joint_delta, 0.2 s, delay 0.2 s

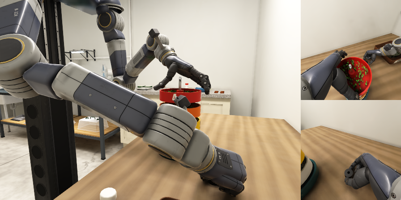R joints 33 45 -66 38 100 -47 -34, 594 -139 15, -18 56 -81, 95 31 0, 16, tips 15 24 125, 15 66 126, 6 44 74, -10 40 66, -22 39 59. L joints 4 14 -26 110 11 -76 36, 471 3 198, 1 -47 -88, -100 0 -2, 96, tips 15 36 107, 21 -128 109, 4 -128 110, -12 -127 108, -30 -121 87. Torso joints 723. Base. Camera 605 -563 268, -38 91 -16, 92 38 -1

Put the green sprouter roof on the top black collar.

R519503487536481497535484t501516496i502486495m500500495r500501495l501500497 L576530551530626414370500t500501499i500497498m500497497r500496497l499496495 B500500500
